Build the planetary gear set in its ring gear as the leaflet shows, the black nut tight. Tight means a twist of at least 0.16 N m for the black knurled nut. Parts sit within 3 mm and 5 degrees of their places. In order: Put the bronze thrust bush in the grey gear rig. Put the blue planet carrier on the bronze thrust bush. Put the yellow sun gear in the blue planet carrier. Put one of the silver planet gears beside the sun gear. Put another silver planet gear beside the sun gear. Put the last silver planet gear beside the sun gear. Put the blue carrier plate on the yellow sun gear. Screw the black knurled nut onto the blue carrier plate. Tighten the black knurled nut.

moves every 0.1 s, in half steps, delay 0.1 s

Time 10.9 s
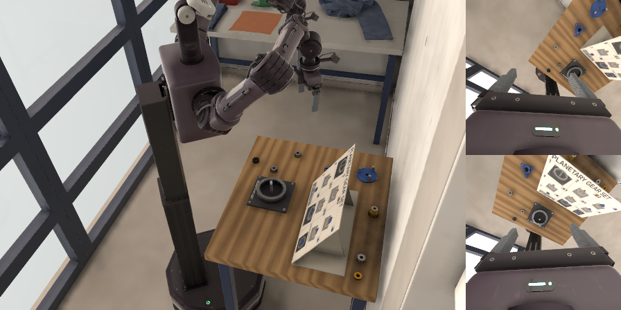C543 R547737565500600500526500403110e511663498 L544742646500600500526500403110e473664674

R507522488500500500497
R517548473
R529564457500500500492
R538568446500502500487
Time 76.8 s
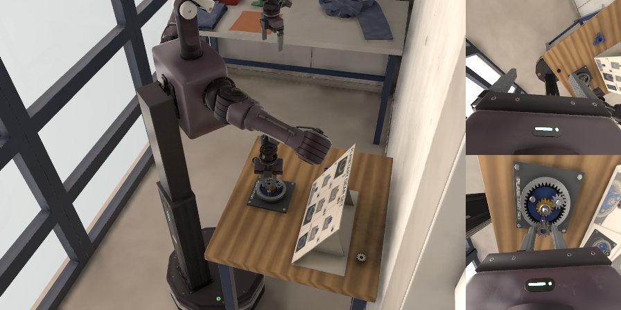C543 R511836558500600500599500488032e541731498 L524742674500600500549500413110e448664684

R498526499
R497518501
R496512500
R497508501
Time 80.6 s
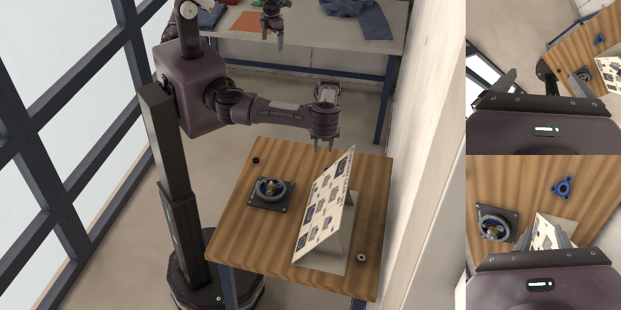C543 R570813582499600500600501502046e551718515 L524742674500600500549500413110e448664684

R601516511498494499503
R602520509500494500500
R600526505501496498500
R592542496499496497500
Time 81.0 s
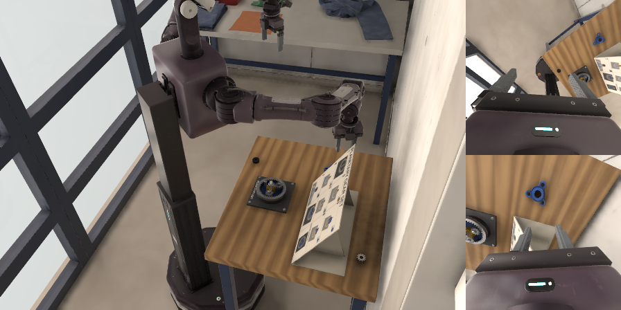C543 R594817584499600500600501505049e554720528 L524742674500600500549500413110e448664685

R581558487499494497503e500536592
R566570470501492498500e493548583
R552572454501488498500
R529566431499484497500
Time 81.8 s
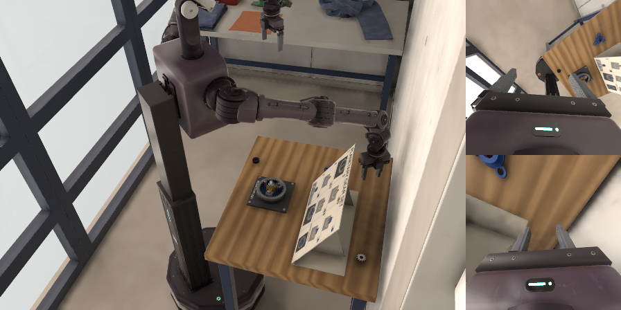C543 R615841564499600500598501521052e554734539 L524742675500600500549500413110e448664684

R463498397
R463498400
R462498401e480482429
R463498400
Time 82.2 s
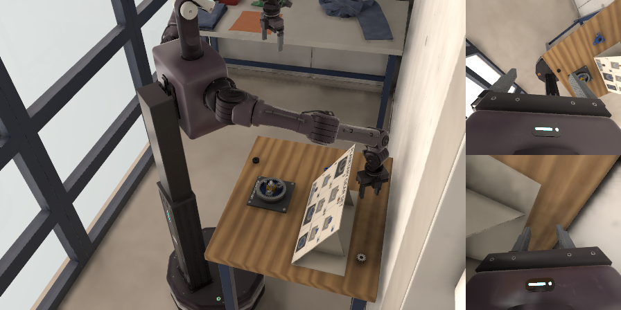C543 R608842540500600500598500521052e551729515 L524742674500600500549500413110e448664684

R463498397
R463498397
R462498399
R463498400
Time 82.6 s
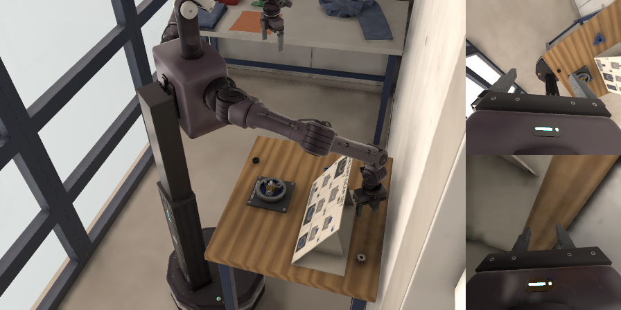C543 R601842518500600500598500521052e543726499 L524742674500600500549500413110e448664684

R464498398
R463498400
R463500400
R469512410
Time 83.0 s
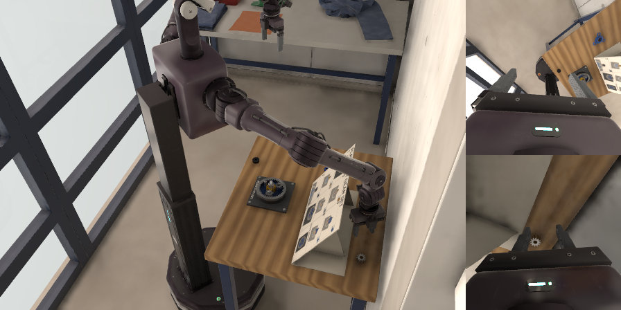C543 R593842495500600500598500521052e535724488 L524742674500600500549500413110e448664684

R473526427e489520491
R482536456
R490538482
R498522499
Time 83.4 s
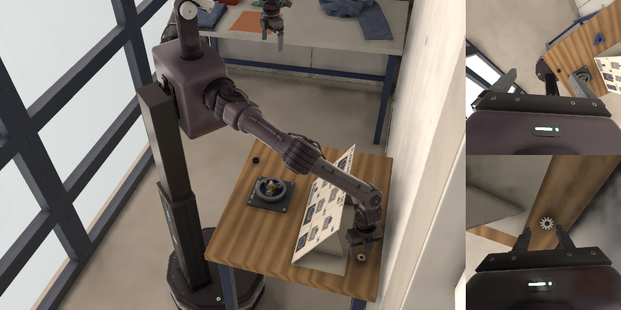C543 R587848479500600500598500521052e531727485 L524742674500600500549500413110e448664684

R499506502
hold
R494498501
hold
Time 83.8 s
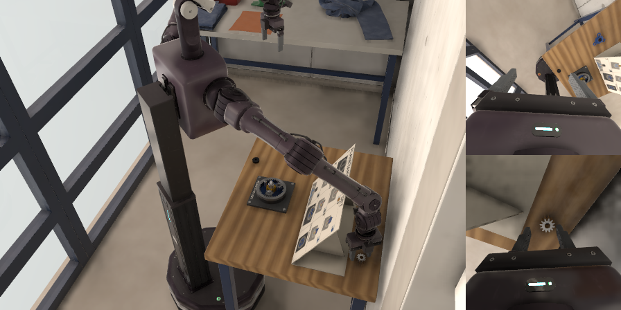C543 R588851479500600500598500521052e532729486 L524742674500600500549500413110e448664684

R497498501
R499500502
R505506503
R510514506
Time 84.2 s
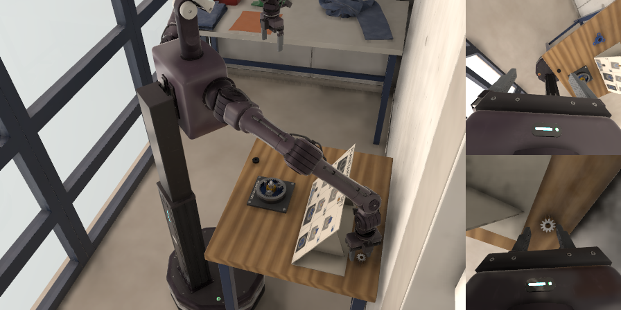C543 R588852479500600500598500521052e532729486 L524742674500600500549500413110e448664684

R507518507
R501516503
R497508501
hold
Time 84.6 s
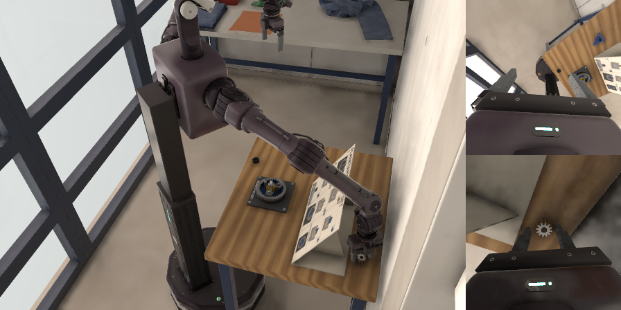C543 R590856479500600500598500521052e535732490 L524742674500600500549500413110e448664684

hold
R497498501500500500469
R497498501
hold
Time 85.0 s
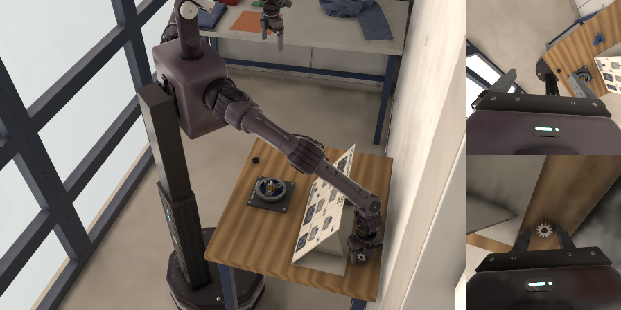C543 R590856479500600500598500521052e535733490 L524742674500600500549500413110e448664684

hold
hold
hold
hold
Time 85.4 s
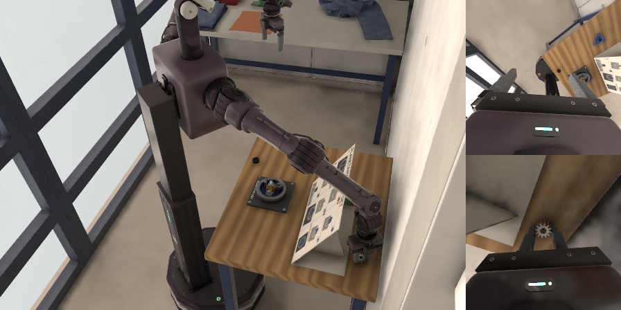C543 R590856479500600500598500521032e535733490 L524742674500600500549500413110e448664684

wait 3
R496496502
hold
hold
R497468501
R496440500
R490426486500504500500
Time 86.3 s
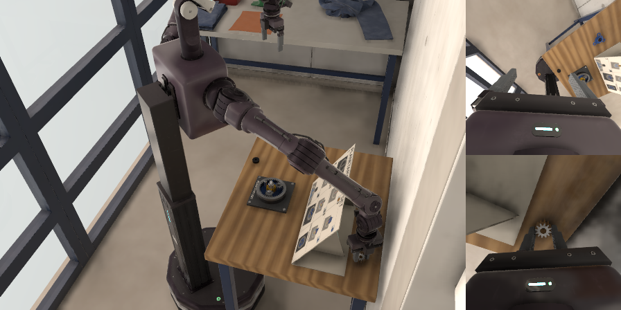C543 R590854480500600500598500521032e534731489 L524742674500600500549500413110e448664684

R478430470500508500500
R459456444500514500500
R447484422500520500500
R443498410500524500500
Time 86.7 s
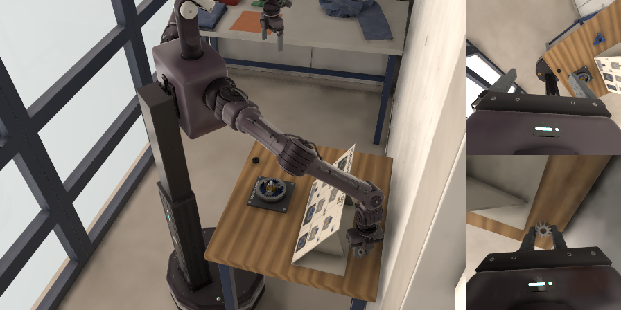C543 R585840473500600500599500515032e526724480 L524742674500600500549500413110e448664684

R441498412500524500500
R436492418500524500500
R429484425500522500500
R423474445500502500500e442484471
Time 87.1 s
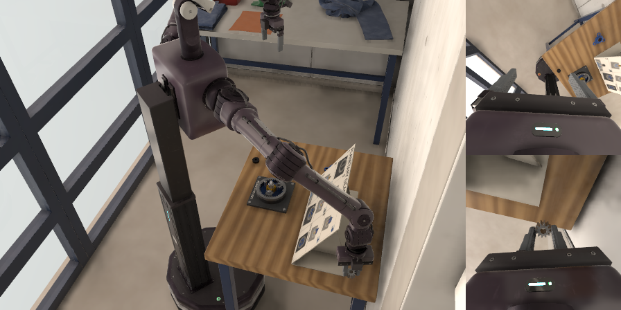C543 R572840453500600500600500497032e517721474 L524742674500600500549500413110e448664684

R418462468500480500500e426480468
R414452491500470500500e411466469
R408446504500466500500e410458478
R409442510500464500500
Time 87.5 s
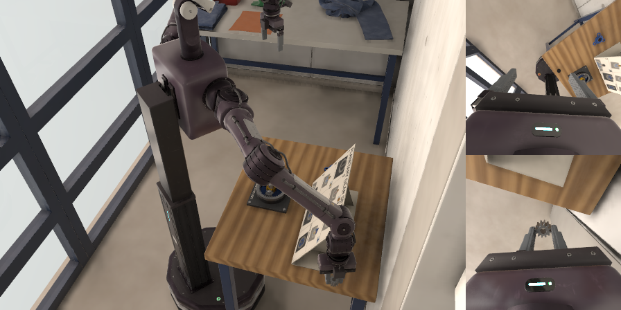C543 R555833445500600500600500506032e500715467 L524742674500600500549500413110e448664684

R415444516500464500500
R423458533502464501500
R435472552502466501500
R449484574500466500500e455474508
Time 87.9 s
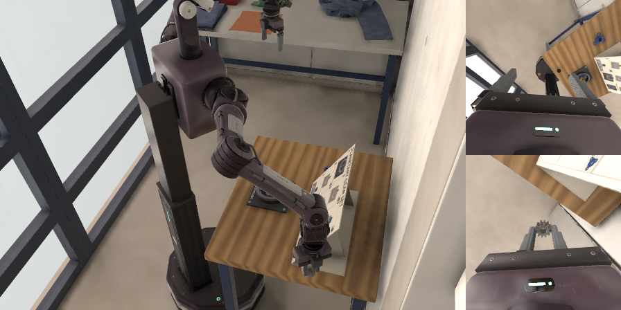C543 R536822449500600500594500533032e480704465 L523742674500600500549500413110e448664685

R460494591500466500500e470484507
R471500600502466501500e488490504
R482500604502468501500e502494501
R489500606500470500500e513500498
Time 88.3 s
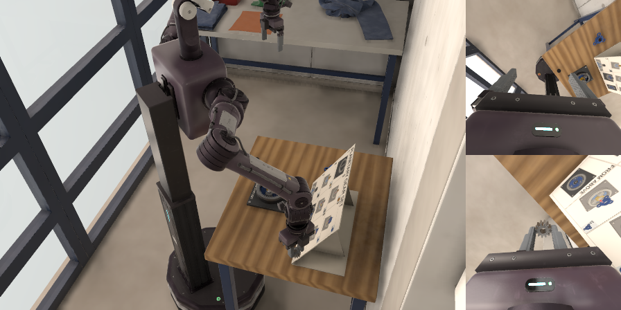C543 R528820468500600500582500557032e473699467 L524742674500600500549500413110e448664684

R490500607500470500500e519506495
R491500605502470501500
R491500605502470501500
R491502605501472498500
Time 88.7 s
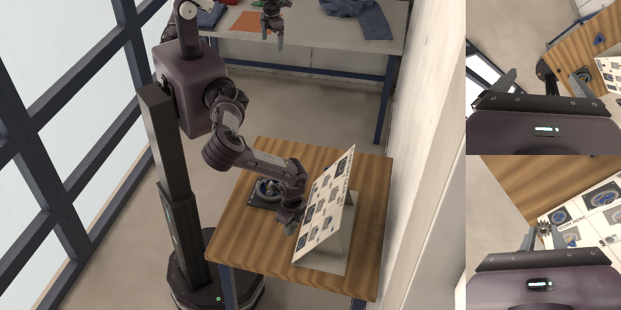C543 R526820491500600500567500574032e477700466 L524742674500600500549500413110e449664684

R491504605501476498500
R490508604e579544502
R490512604e594554508
R487512605e605554520
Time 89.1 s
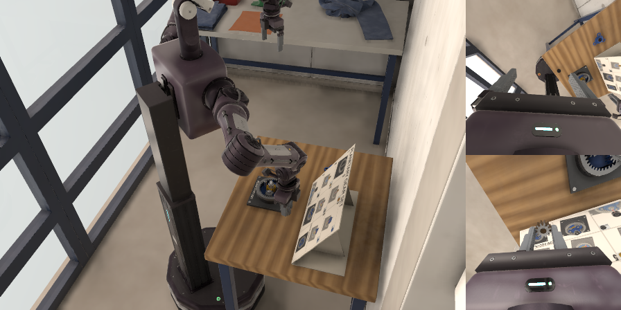C543 R525822515500600500554500584032e491706466 L524742674500600500549500413110e448664684

R482510604500502500500e611558533
R475508602500504500500
R467502602500504500500
R461498601500504500500
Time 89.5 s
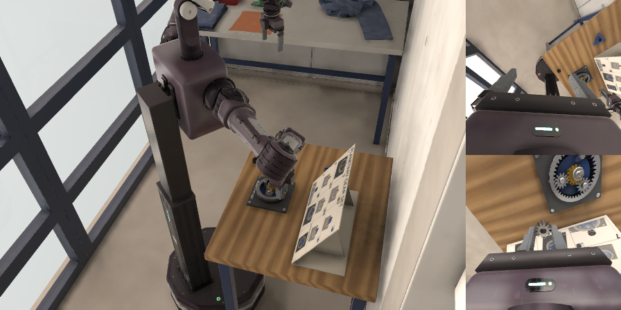C543 R522825538500600500555500584032e515719472 L524742674500600500549500413110e448664684

R458496599500504500500e610560603
R457496596500506500500e600558620
R459498592500506500500e586548635
R464504577e564530622
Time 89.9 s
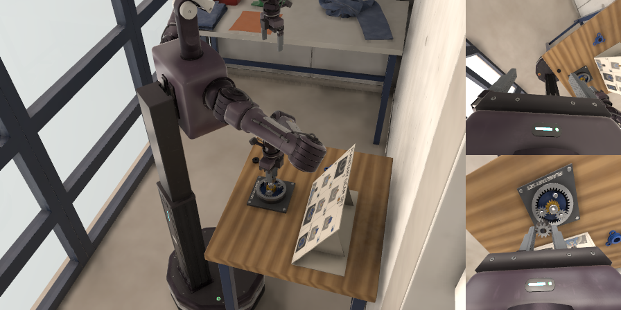C543 R514824559500600500558500582032e538732494 L524742674500600500549500413110e448664684

R474510557500502500500e543512597
R484518530e521504558
R492524509e507502523
R497518501
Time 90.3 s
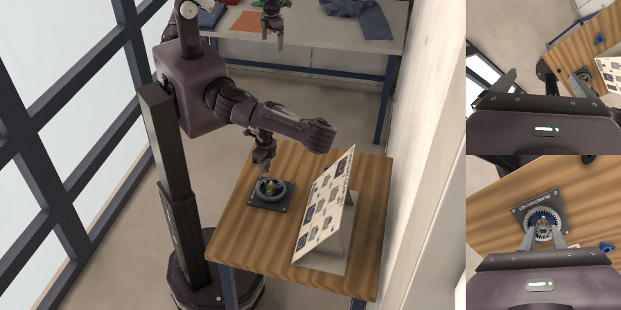C543 R508827572500600500559500581032e549737515 L524742675500600500549500413110e448664684

R499506497
hold
R497500501
hold
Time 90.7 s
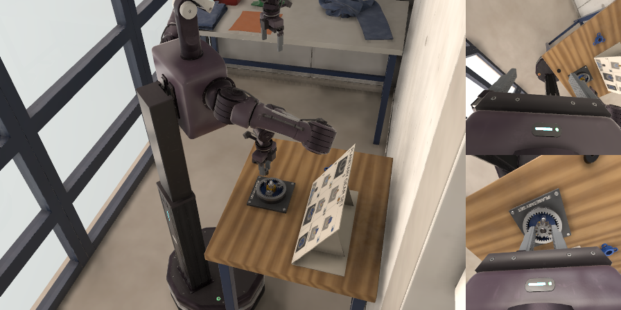C543 R508830572500600500559500581032e549737515 L524742674500600500549500413110e448664684

hold
R498498499
hold
hold
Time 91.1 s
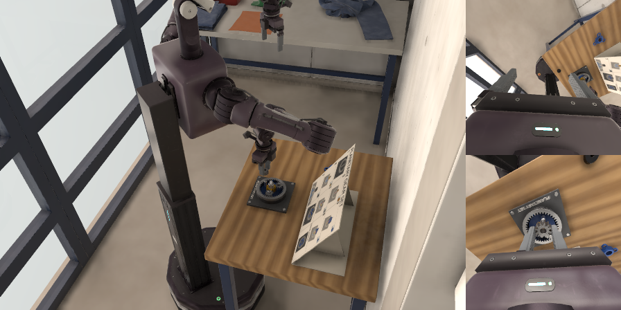C543 R508830573500600500559500581032e549737515 L524742674500600500549500413110e448664684

R499500497
hold
hold
hold
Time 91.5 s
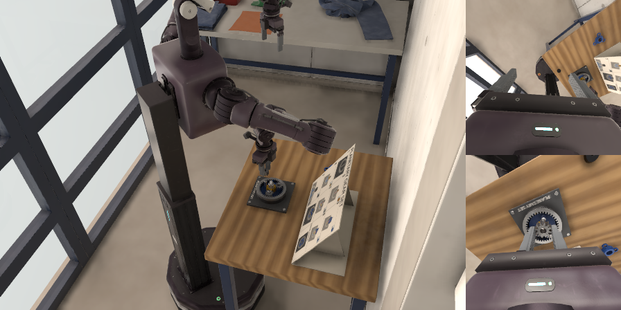C543 R508830572500600500559500581032e549737515 L524742674500600500549500413110e448664684

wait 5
R498512499500502500500
R501526498
R499534497500502500500
R498534499
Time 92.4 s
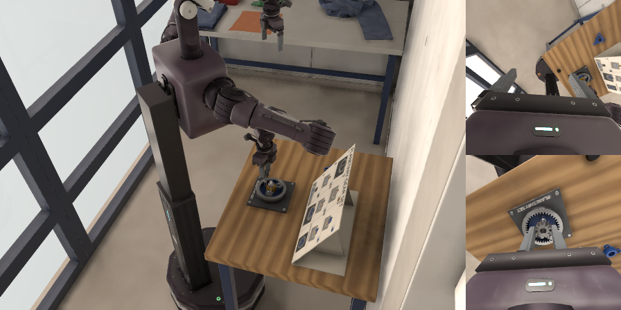C543 R508833572500600500560500580032e548739515 L524742674500600500549500413110e448664684

R497532501
R498526499501500498500
R498520499
R497512501
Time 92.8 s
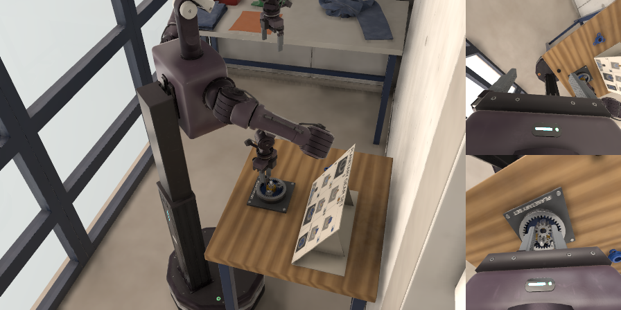C543 R509840572500600500560500580032e547742515 L524742674500600500549500413110e448664684

R497506501
R498502499
R498500499
hold
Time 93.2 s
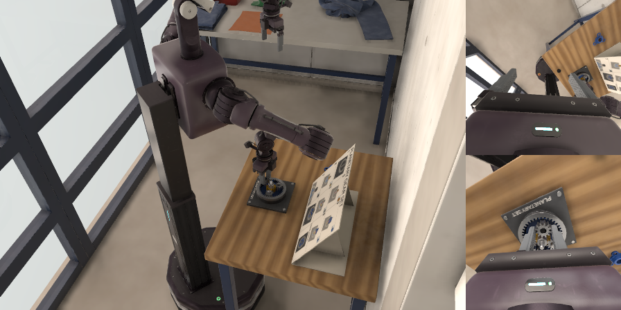C543 R509842572500600500560500580032e547743515 L524742674500600500549500413110e448664684

hold
R498504499500496500500
R498508499
R497510501500502500500
R498510499500508500500
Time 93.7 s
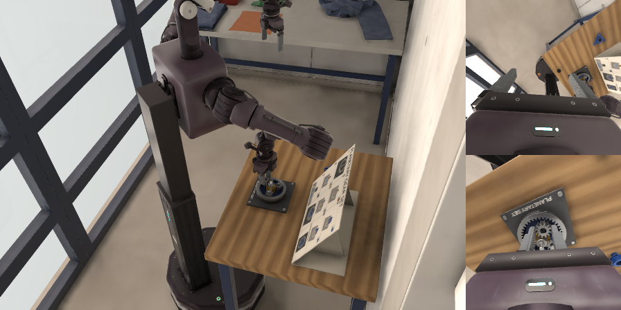C543 R509844572500600500559500581032e547743515 L524742674500600500549500413110e448664684

R498512499500508500500
R497514501
R497514501
R498514499
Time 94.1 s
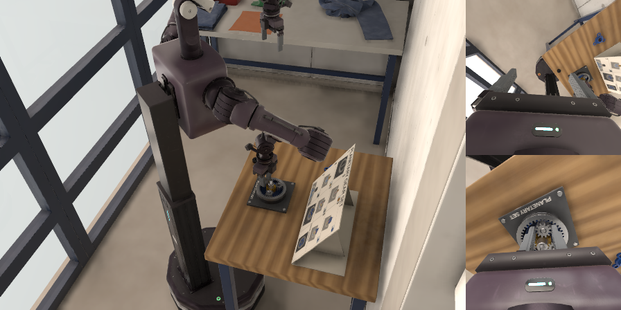C543 R509847572500600500563500578032e546745515 L524742674500600500549500413110e448664684

hold
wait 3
R498500499500500500510
R498496499500500500506
R498470499
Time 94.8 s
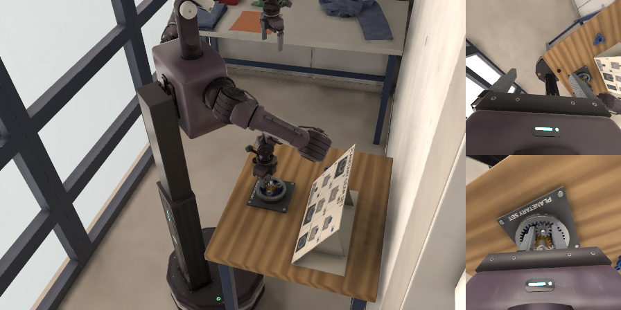C543 R509848572500600500563500578032e546746515 L524742674500600500549500413110e448664684

R500442500e509474501
R505430503500498500500e513464506
R514430508498492499500
R524448517498480499503
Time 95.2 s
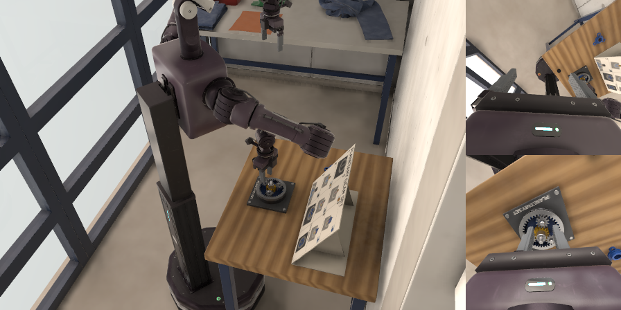C543 R510836572500600500561500579038e547741514 L524742674500600500549500413110e448664684

R535470524500470500505
R541484525500464500500
R543490526500462500507
R537494523500464500500
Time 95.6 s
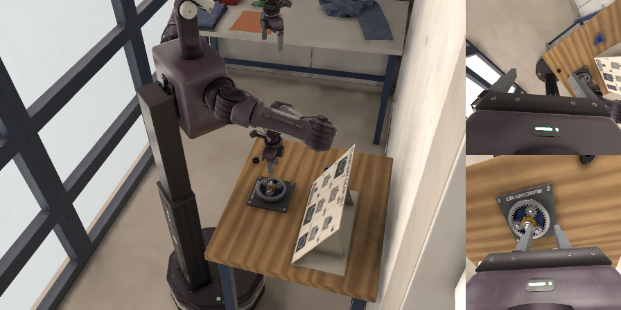C543 R518830578500600500541500591045e550735516 L524742674500600500549500413110e448664684

R532494520500464500500
R531496519500464500500
R532498520500464500504
R531498519500464500500
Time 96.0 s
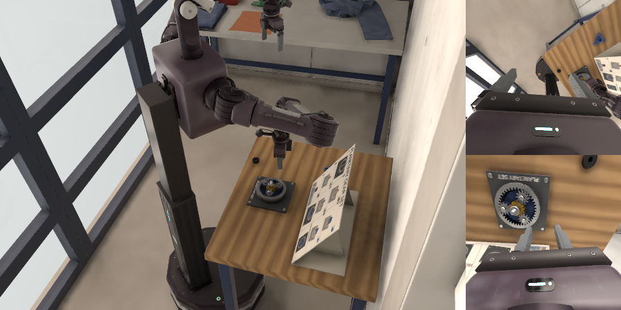C543 R526829582500600500514500599049e551733519 L524742674500600500549500413110e448664684

R533498518501464498500
R536500518501464498500
R540502520500464500505e507486519
R549504523500464500500
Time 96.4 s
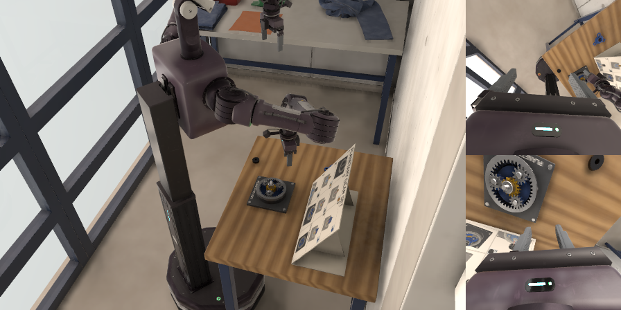C543 R534829587500600500486500599054e552731521 L524742674500600500549500413110e448664684

R560504525500464500503
R562508524500464500500
R565510521501464498500
R567512518501464498500
